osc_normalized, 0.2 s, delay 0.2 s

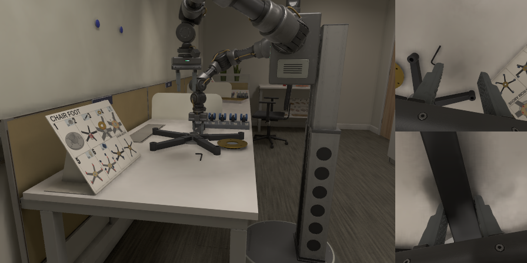R 531 -261 19, 0 0 -100, -100 -4 0, 37. L 450 280 332, 0 0 -100, 89 46 0, 50. Base. Camera 142 1365 429, 23 -94 -24, -97 -24 0

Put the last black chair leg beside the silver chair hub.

[0.000, 0.000, 0.000, 0.000, 0.000, 0.000, 0.05, 0.000, 0.000, 0.000, 0.000, 0.000, 0.000, 0.09, 0.000, 0.000, 0.000]
